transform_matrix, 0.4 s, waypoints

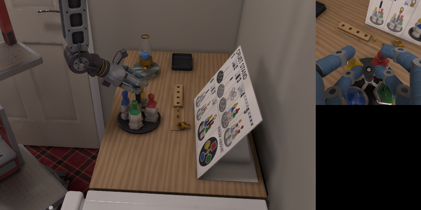R 495 433 172, 27 74 -62, 94 -34 1, 36, tips 18 -26 146, 18 26 147, -18 15 150, -18 -15 150. Base. Camera 1194 -200 827, -54 56 -62, 72 69 0
matrix: 0.202 0.942 0.269 0.495 0.589 -0.336 0.735 0.433 0.783 0.010 -0.622 0.172; gripper: 0.036; thumb: 0.018 -0.026 0.146; index: 0.018 0.026 0.147; middle: -0.018 0.015 0.150; ring: -0.018 -0.015 0.150
base: 0.000 0.000 0.000

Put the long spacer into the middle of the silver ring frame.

matrix: 0.202 0.942 0.269 0.494 0.589 -0.337 0.735 0.433 0.782 0.010 -0.623 0.160; thumb: 0.018 -0.026 0.147; middle: -0.018 -0.003 0.144; ring: -0.018 0.002 0.144
